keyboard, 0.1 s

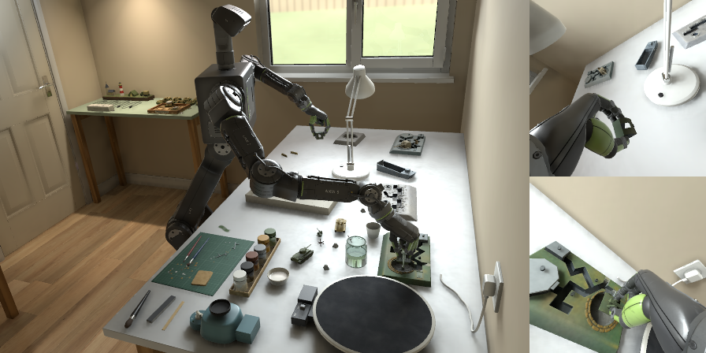R 360 756 1060, 1 100 -3, 93 -2 -35, 2, tips 15 35 124, 16 60 125, 6 45 64, -10 42 57, -22 41 52. L 215 665 1946, -1 100 0, -100 -1 -8, 28, tips 16 -24 124, 25 -66 125, 7 -67 125, -10 -43 56, -22 -42 51. Base. Camera 1567, -3 41 91, 100 7 0

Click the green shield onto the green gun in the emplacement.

R> f5 s1 i1 x2 L> x15
